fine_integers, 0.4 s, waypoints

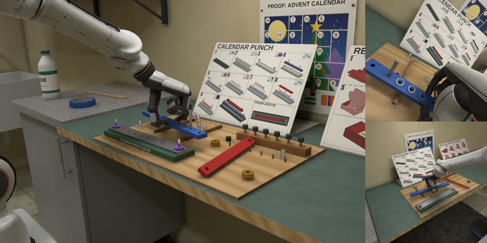R 629 82 901, 3 -1 -100, 98 -21 4, 12, tips 24 43 154, 26 89 156, 9 62 90, -14 59 80, -31 59 73. Base. Camera -57 -750 1229, 63 72 -28, 74 -67 -5
62914,8194,90146,24242,19532,331,1170,2379,4277,15375,2622,8919,15594,924,6235,9048,-1432,5879,8045,-3088,5861,7295,0,0,0

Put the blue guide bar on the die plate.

57538,8291,94782,23060,21016,165,0,2611,6156,14558,2882,7002,14649,923,6309,8914,-1513,6157,7904,-3056,5898,7210,12,-6,0
